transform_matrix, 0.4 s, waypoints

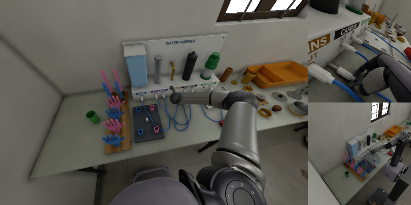R 554 -310 12, 44 -2 -90, -4 -100 0, 11, tips 13 23 104, 13 56 105, 5 36 62, -8 34 55. Base. Head -11 53. Camera 123 -16 623, 59 -11 -80, -19 -98 0
matrix: 0.898 -0.038 0.439 0.554 -0.034 -0.999 -0.017 -0.310 0.439 0.001 -0.898 0.012; gripper: 0.011; thumb: 0.013 0.023 0.104; index: 0.013 0.056 0.105; middle: 0.005 0.036 0.062; ring: -0.008 0.034 0.055
base: 0.000 0.000 0.000
head: -0.193 0.924

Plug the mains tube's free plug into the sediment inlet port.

matrix: 0.896 -0.056 0.440 0.569 -0.047 -0.998 -0.031 -0.312 0.441 0.007 -0.897 0.009; gripper: 0.012; thumb: 0.013 0.022 0.104; index: 0.013 0.056 0.106; middle: 0.005 0.037 0.062
